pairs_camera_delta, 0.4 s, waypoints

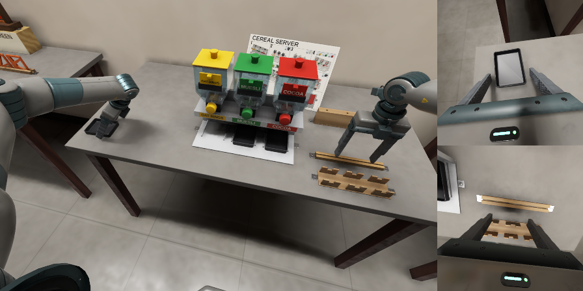R 459 32 710, 0 66 75, 97 18 -16, 100. L -467 -83 888, -59 44 68, 20 -73 65, 109. Base. Camera 635, 0 -66 -75

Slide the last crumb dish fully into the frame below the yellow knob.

R: position x=+0 y=+0 z=+0 | L: position x=+0 y=+0 z=+1 grip=-63 | base forward=+0 left=+0 turn_left=+0.0
